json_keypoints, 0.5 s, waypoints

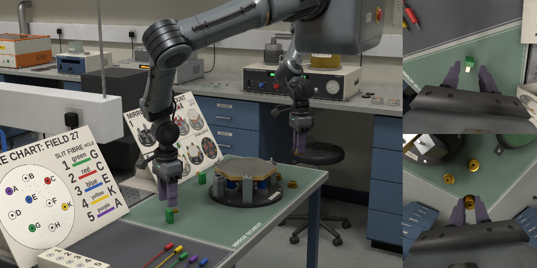R 183 -191 115, 0 1 -100, 66 -75 0, 25. L 383 331 75, 0 0 -100, 89 -46 0, 44. Base. Camera -481 1535 695, 51 -82 -27, -85 -52 -2
{"right": {"points": [182.7, -192.0, 235.0, 168.0, -174.6, 115.1, 197.7, -208.0, 115.0]}, "left": {"points": [383.1, 331.6, 195.2, 411.5, 316.5, 75.2, 354.7, 346.0, 75.1]}, "base": [0.0, 0.0, 0.000]}

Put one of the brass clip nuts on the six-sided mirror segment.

{"right": {"points": [209.3, -132.4, 273.6, 198.9, -133.2, 153.6, 219.1, -130.1, 153.6]}, "left": {"points": [382.8, 331.6, 195.2, 411.3, 316.4, 75.3, 354.5, 346.0, 75.1]}, "base": [0.0, -0.2, 0.000]}
